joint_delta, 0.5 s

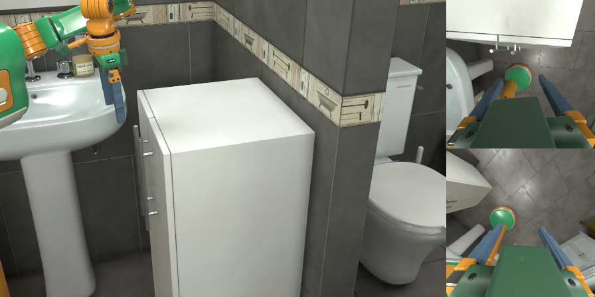R joints 150 45 -129 83 -53 104 -152, 346 -252 1098, 0 0 -100, 0 -100 0, 80. L joints 117 49 -92 115 -68 105 -59, 307 182 1013, -2 10 -99, 81 -58 -8, 80. Torso joints 772. Camera 997 -604 1456, -42 78 -47, 88 47 0

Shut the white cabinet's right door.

done
